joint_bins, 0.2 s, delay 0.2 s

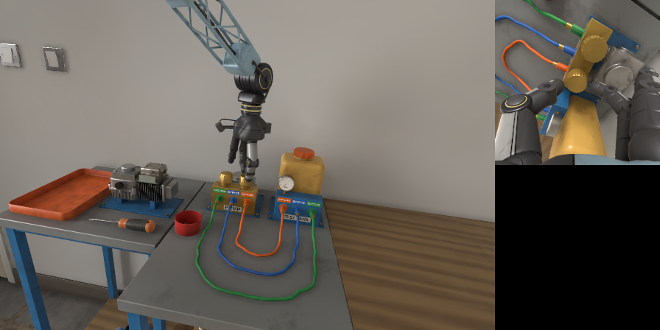R joints 32 61 18 66 -19 56 -54, 845 -327 152, 0 0 -100, 75 67 0, 42, tips 0 -34 176, 30 104 173, 0 31 178, -30 96 175. Torso joints 628. Camera 166 -672 457, 84 42 -35, 48 -88 8

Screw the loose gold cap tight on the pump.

136 131 144 128 111 132 66 74 128 128 128 128 130 126 128 128 128 128 134 123 128
